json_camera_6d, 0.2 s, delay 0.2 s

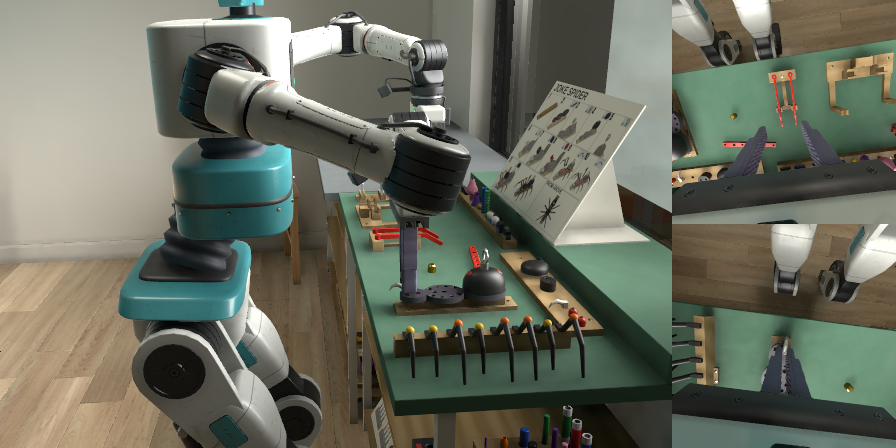R 122 101 1130, 3 95 31, -5 -31 95, 8. L 187 -84 1392, 3 95 31, -7 -31 95, 64. Base. Camera 497, -2 -95 -31
{"right": {"position": [0.122, 0.101, 1.130], "rotation": [-0.998, 0.046, -0.038, -0.050, -0.307, 0.950], "gripper": 0.008}, "left": {"position": [0.187, -0.084, 1.392], "rotation": [-0.997, 0.046, -0.059, -0.071, -0.311, 0.948], "gripper": 0.064}, "base": [0.000, 0.000, 0.000]}

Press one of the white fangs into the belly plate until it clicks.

{"right": {"position": [0.123, 0.102, 1.130], "rotation": [-0.998, 0.043, -0.038, -0.050, -0.308, 0.950], "gripper": 0.000}, "left": {"position": [0.188, -0.083, 1.393], "rotation": [-0.997, 0.044, -0.060, -0.070, -0.311, 0.948], "gripper": 0.064}, "base": [0.000, 0.000, 0.001]}
